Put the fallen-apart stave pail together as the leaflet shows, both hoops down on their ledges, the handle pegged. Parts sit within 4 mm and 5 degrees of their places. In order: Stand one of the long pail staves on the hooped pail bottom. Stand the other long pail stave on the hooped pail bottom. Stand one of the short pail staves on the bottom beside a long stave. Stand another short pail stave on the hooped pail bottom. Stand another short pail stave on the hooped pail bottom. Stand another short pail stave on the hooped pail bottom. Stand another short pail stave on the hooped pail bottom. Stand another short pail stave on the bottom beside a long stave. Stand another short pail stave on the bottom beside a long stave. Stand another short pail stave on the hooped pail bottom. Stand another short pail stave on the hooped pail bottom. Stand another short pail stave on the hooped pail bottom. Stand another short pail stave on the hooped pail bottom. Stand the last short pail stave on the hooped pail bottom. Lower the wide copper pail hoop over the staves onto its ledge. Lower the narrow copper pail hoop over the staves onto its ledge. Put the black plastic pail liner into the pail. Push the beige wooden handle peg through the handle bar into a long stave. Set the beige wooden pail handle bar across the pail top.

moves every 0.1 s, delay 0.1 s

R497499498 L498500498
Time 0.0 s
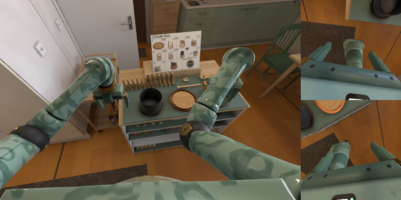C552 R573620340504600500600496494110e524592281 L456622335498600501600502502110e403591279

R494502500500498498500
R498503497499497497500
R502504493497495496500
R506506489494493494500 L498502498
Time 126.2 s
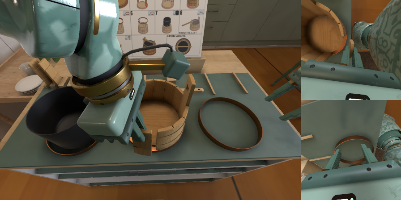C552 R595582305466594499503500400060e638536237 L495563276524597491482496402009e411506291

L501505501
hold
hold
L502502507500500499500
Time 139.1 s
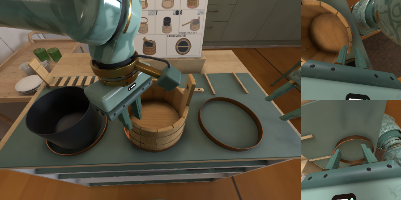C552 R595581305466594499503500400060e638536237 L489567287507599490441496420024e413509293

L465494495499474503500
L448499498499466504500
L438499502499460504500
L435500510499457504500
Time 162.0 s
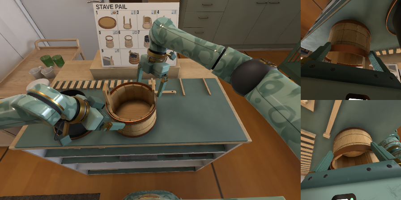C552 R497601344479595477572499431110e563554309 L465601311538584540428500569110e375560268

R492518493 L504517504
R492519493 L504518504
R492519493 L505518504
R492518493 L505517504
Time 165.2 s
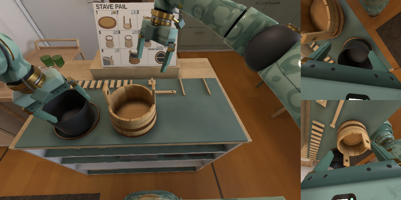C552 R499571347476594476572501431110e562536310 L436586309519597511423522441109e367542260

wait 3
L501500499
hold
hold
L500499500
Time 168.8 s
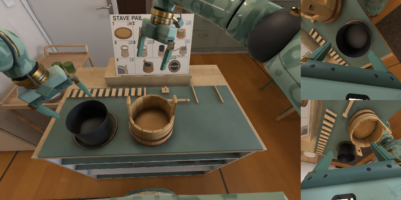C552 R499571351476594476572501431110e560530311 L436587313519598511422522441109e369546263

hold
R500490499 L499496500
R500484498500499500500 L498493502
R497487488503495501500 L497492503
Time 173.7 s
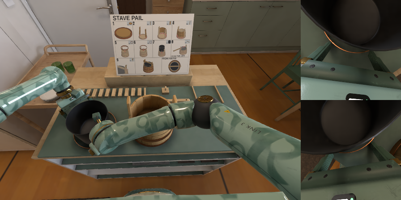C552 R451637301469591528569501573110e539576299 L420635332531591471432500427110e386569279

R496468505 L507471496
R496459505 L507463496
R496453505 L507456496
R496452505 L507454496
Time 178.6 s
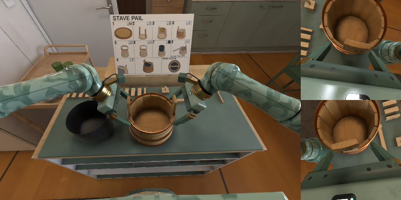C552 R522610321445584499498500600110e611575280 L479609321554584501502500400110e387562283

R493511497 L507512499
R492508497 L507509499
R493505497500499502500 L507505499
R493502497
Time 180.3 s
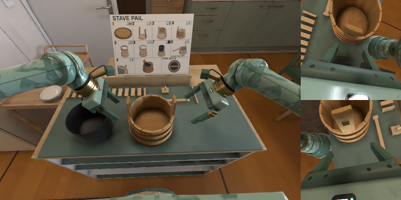C552 R538605321444583498497500600110e621568272 L469600317544590502514496401069e381552281

R504499499 L454497465494480523469
L461501469496482521500
L470506476497486517500
R500500500 L481512486498490513500
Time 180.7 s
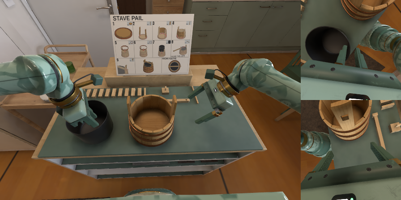C552 R542605321444583498497500600110e623567270 L452598304514599503542497409024e376542276

L491515494499492510500
L497510498499496506500
hold
hold
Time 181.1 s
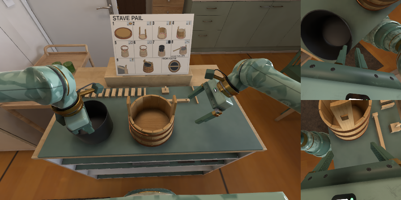C552 R542606321444583498497500600110e623567270 L446603300499600503552502415024e378542278

hold
hold
hold
L500501499
hold
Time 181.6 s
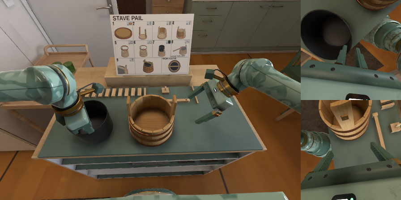C552 R542605321444583498497500600110e623567270 L446603300499600502552502415024e378542278

hold
hold
L500507499
L500515499500499501500
L500519499
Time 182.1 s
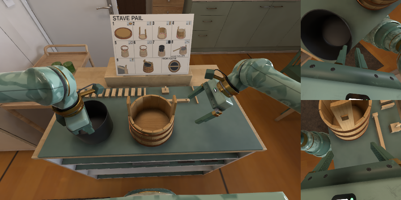C552 R542605321444583498497500600110e623567270 L446605300499600502552502415024e378542278

L500519499
L500513500
L500507500
hold
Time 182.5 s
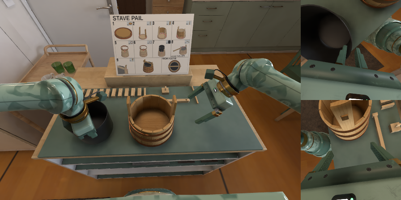C552 R542605321444583498497500600110e623567270 L446612300498600502553503415024e378547278

hold
hold
L500499499501500500476
hold
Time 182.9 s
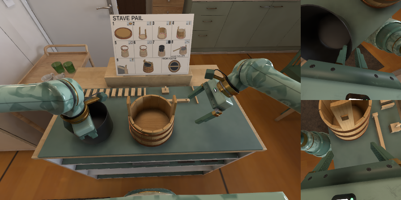C552 R542605321444583498497500600110e623567270 L446613300498600502553503415024e378547278

hold
L500500500
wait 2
L500497500
L500493500
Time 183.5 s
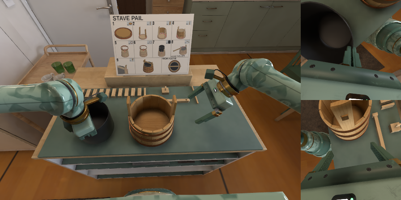C552 R542605321444583498497500600110e623567270 L446612300498600503553503415002e378547278

L500486500
L500480500500501500500
L501471500500505500500
L501463501500510500500
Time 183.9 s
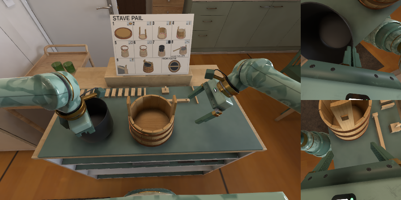C552 R542605321444583498497500600110e623567270 L446606300499600502552503415002e378544278

L502456503500514500500
L504451505500516500500
L505449506500517501500
L505448506501518501500
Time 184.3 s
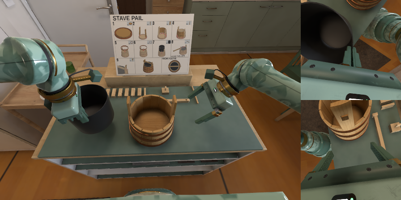C552 R542605321444583498497500600110e623567270 L448587302500600502533502406002e378534279

L507449507501518500500
L509449507500518500500
L514452506500517500500
L521456506501517500500
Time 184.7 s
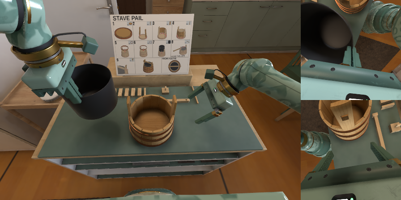C552 R542605321444583498497500600110e623567270 L451566304500600502507502400002e382522280

L531467506501517500500
L540480506501516500500
L546492509501516500500
L548499513501516499500
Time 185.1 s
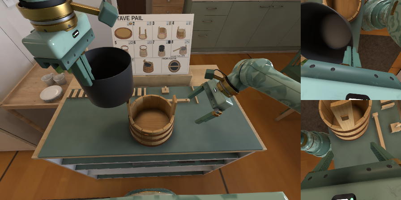C552 R542606321444583498497500600110e623567270 L465554307500600502483502401002e393513287

L549503515500514499500
L549503515501510499500
L545500513501505499500
L539498511
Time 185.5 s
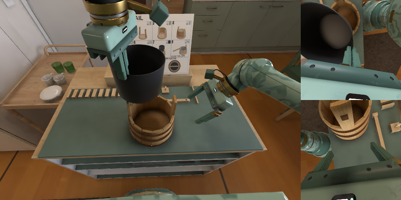C552 R542606321444583498497500600110e623567270 L485555313500600502465502406002e412513298

L524506506e521509509
L509515502
L500513501
hold
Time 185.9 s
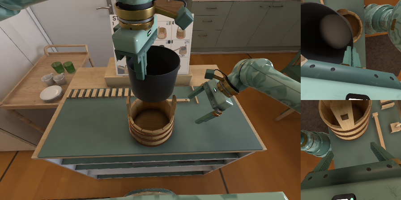C552 R542605321444583498497500600110e623567270 L494558315501600502465502406002e423515302

L500499499
hold
hold
L499500500501500500500
L499502500
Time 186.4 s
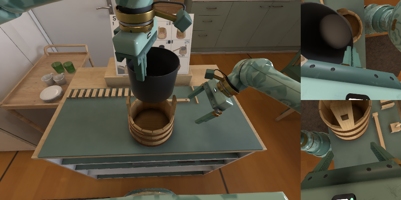C552 R542605321444583498497500600110e623567270 L494559315501600502465503406002e422516302

L497507501502500500500
L497513499
L498517495
L499518488
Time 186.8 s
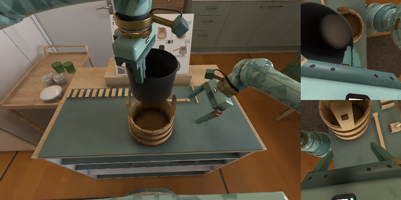C552 R542605321444583498497500600110e623567270 L493562315501600504465504406002e421518303

L500518481
L501519477
L501521478
L500526482500500500500
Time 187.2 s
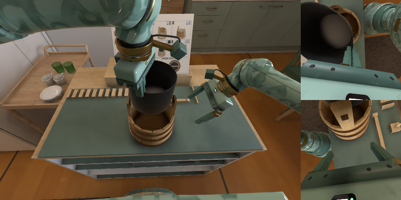C552 R542605321444583498497500600110e623567270 L493570309501600505465505406002e420522304

L500530489
L499534495
L499536498e500531503
L499537499e500533502
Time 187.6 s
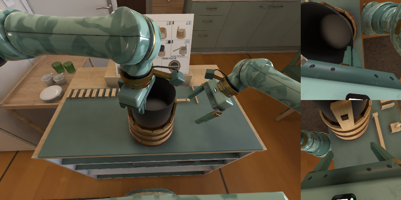C552 R542605321444583498497500600110e623567270 L493581304501600504465504406002e420530305

L499538499e500533500
L500536499
L500531499
L499522499
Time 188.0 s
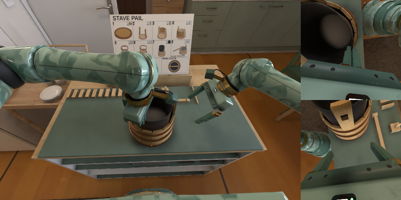C552 R542605321444583498497500600110e623567270 L493599304501600504465504406002e420544305

L499510500
hold
hold
hold
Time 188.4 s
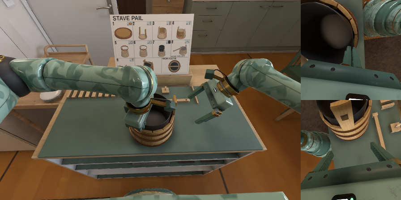C552 R542606321444583498497500600110e623567270 L492605304501600504465504406002e420549305

L501500500
L501502500501500499500
L501505499
L500506499
L500504500
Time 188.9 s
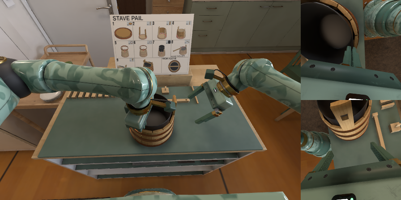C552 R542606321444583498497500600110e623567270 L493606304502600505465505406002e419550304

L500502500
hold
hold
hold
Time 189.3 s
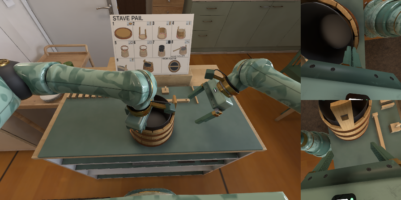C552 R542606321444583498497500600110e623567270 L493608304502600505465505406002e420551304

L500500499500500500520
hold
hold
hold
L500497500
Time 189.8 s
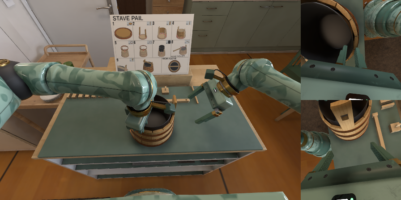C552 R542606321444583498497500600110e623567270 L493608304502600505465505406022e420551304

L500492500
L500484500
L500476500
L500467500
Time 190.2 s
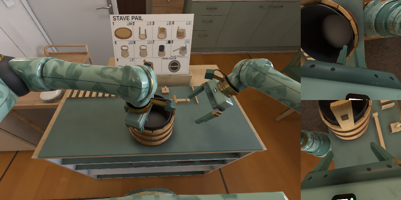C552 R542606321444583498497500600110e623567270 L493603304502600505465505406022e420548305

L500459500e501470502
L500454499e501466500
L500453499e501464498
L500463500
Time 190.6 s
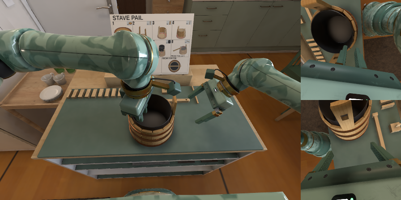C552 R542605321444583498497500600110e623567270 L493586303502600505465505406022e419536305

L500481500
hold
hold
hold
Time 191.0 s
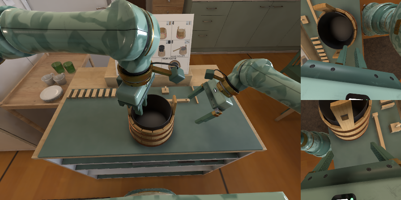C552 R542606321444583498497500600110e623567270 L493579304502600505465505406022e420528304

R500502500 L500502499e500498500
R500509500e500510501 L500509500e500493500
R500517500499500500500e501516502 L500517500e500495500
R500524500e502519503 L500523501e500501502
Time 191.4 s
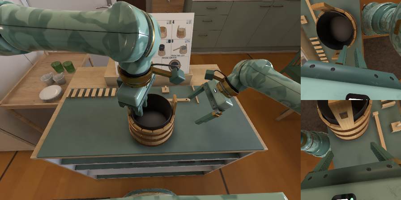C552 R542606321444583498497500600110e623567270 L493579303501600505465505406022e420525304

R500527500e503520503 L500526500499500500500e501507503
R500525500e503521502 L499525500e501509504
R500521500e503520502 L499521499e501509503
R500519499e503518502 L500519499e501509503
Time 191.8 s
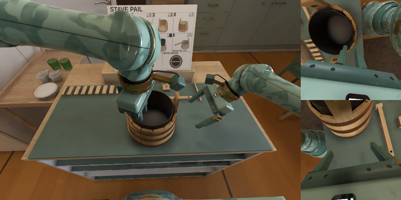C552 R542608317444583498497501600110e624566267 L493581300501600504465504406022e420518301

R500517499e503517503 L500518499e502508503
R500513499e504515503 L500513499501500500500e502504502
R500505499501500500500e503509502 Le501498499
Re502502501
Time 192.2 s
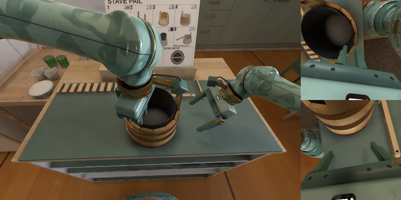C552 R542607314444583498497501600110e625566265 L493580296501600505465505406022e421513299

L500498499
R499500499
hold
R500499500500500500460 L500499500500500500540
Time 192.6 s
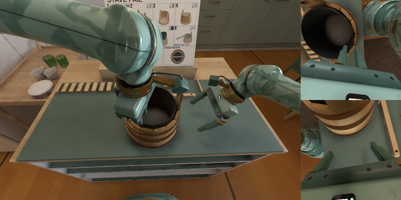C552 R542605313444583498497500600110e626565265 L493578296501600505465505406022e421511298

R500494501500500499460 L499491500500500500540
R499488504500500499460 L496481501501500501540
R495486515500500497464 L485469507501500502512
R490488529500500496500 L475461513501501502500
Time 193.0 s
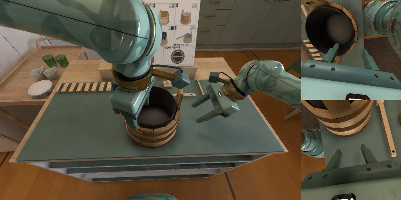C552 R542602315445583498497500600044e625564266 L492573296500600506465505406070e420508297

R485491544500500495500 L471463520
R483494553500500494500 L473472527500499499500
R482497557500500493500 L481485540500496495500
R482498558501500492500 L488497552499493490500
